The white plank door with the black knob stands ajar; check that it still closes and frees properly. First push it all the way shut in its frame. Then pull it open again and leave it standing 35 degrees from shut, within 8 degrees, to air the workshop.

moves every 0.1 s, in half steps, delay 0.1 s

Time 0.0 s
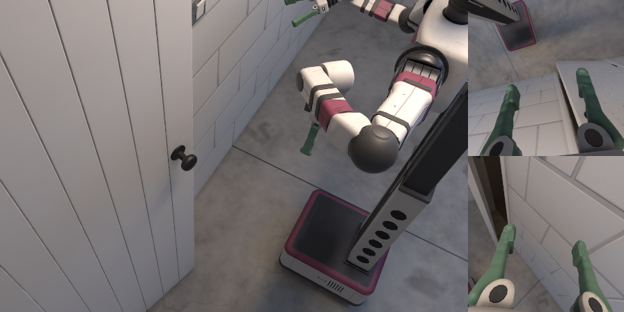C555 R566749577409540487483495598100e669736559 L567729422500600500451500413100e573662364

hold
R500504500 L500504500
R500516500e500516500 L500516500e500516500
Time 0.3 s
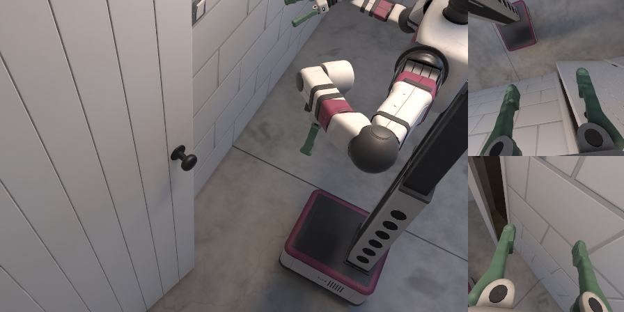C555 R566749577409540487483495598100e669736559 L567729422500600500451500413100e573662364

R500532500e500534500 L500532500e501528502
R500544500e499544498 L500544500e499552498
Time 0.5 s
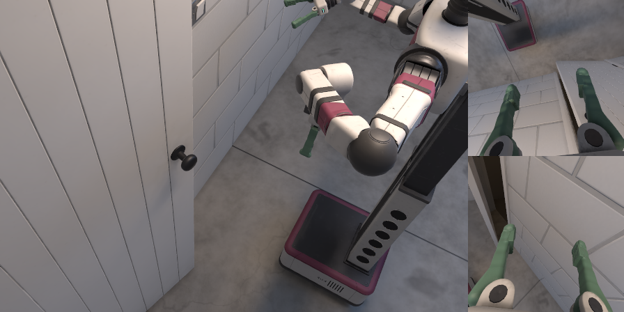C555 R566751577409540487483495598100e669737558 L567732422500600500451500413100e573664364

R500552500e499546494 L499552503e496586493
R500550500e500546496 L499550503e497574495
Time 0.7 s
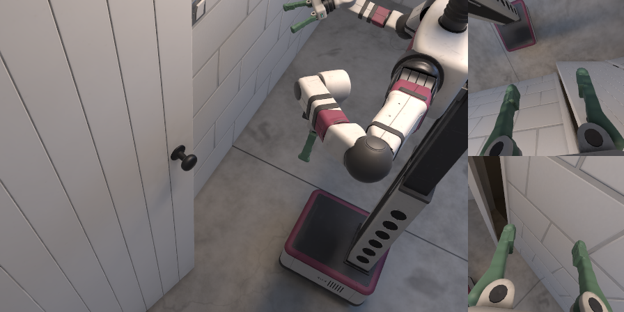C555 R566757577409540486483495598100e669742558 L567737422500600500451500413100e573669364

R500544500e500544500 L500544500e500544500
R500542500e500542500 L502542499e500542500
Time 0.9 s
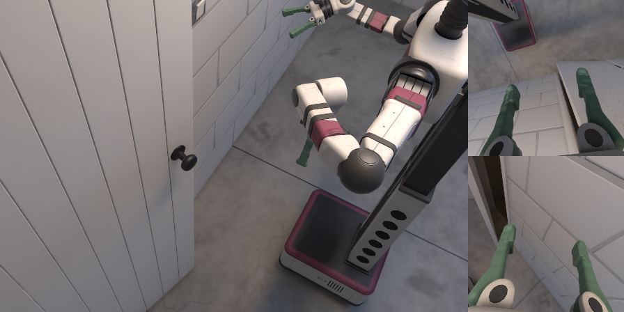C555 R566762577409540486483495598100e668747558 L567743422500600501451500413100e573679363

R501542502e500542500 L503542501e500542500
R501542502e500542500 L501542502e501536502
